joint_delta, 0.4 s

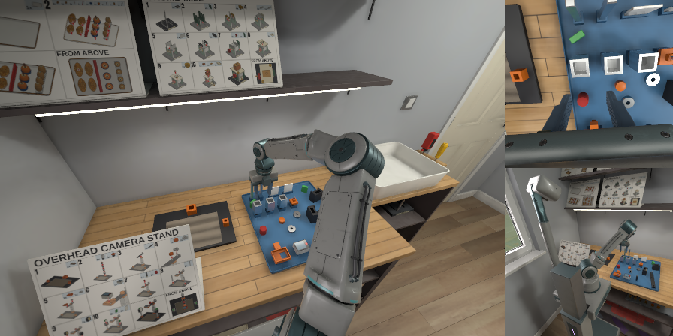R joints -133 -49 -124 92 -44 64 20, 597 -108 173, -2 0 -100, 1 -100 0, 49. Torso joints 607. Base. Camera 7 124 774, 77 -24 -59, -30 -96 0

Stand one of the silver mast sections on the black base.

R468407512466410494558500
